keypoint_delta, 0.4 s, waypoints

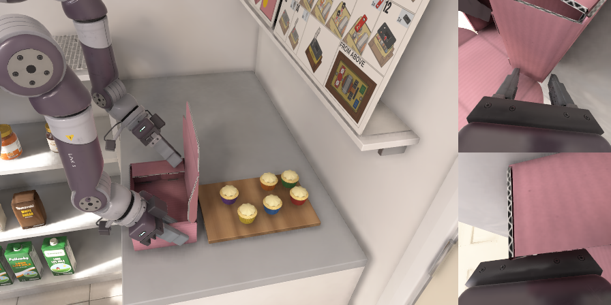R -82 652 519, 67 72 15, -21 0 98, 13. L -113 603 718, 70 65 -28, -15 52 84, 60. Base. Camera 683, 2 63 78, 100 -4 0

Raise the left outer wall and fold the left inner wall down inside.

R500504498501496509503496496 L500502468499492554502533546 B500500500
